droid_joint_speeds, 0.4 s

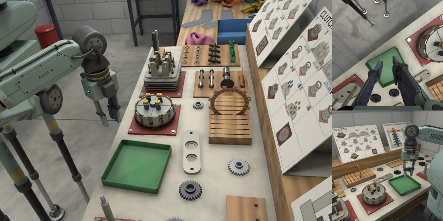R joints 91 113 -56 126 129 -102 80, 511 -97 167, 0 0 -100, 57 82 0, 25. Torso joints 594. Base. Camera 832 -716 691, -18 77 -61, 98 16 -9

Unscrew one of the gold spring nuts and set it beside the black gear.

[-0.81, 0.09, -0.16, -0.12, -0.06, 0.08, 1.09, 0.79, -0.001, 0.000, 0.000, 0.000]
